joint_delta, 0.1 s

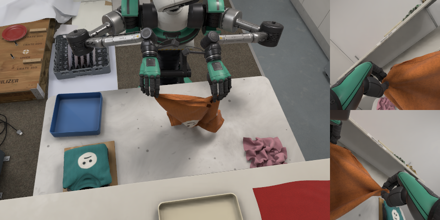R joints 114 47 -72 124 43 -87 71, 578 -93 297, 49 1 -87, 87 2 49, 0, tips 18 48 121, 20 61 126, 4 55 124, -13 52 121, -28 54 109. L joints 122 49 -82 120 43 -88 76, 606 138 299, 49 9 -87, -86 -13 -50, 0, tips 16 -46 121, 21 -60 126, 4 -55 125, -12 -50 122, -27 -53 110. Torso joints 122. Base. Camera 1158 -92 1093, -53 4 -85, 4 100 2

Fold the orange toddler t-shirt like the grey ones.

R510504516497495524483500t501520489i499480492m500495498r500501500 L519504514514493476499500t503479489i499520492m500506496r500500500l500500500 B500500500
